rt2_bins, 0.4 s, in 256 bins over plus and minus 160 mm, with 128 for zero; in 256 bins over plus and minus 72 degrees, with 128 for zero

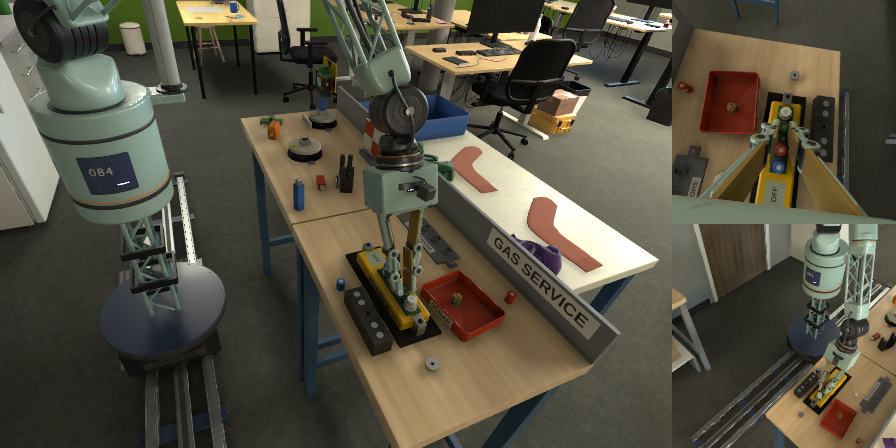R 772 570 77, 37 -1 -93, -1 -100 0, 18. Camera 1197 209 646, -71 33 -62, 38 92 5

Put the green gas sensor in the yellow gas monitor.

0 128 128 120 128 128 128 255
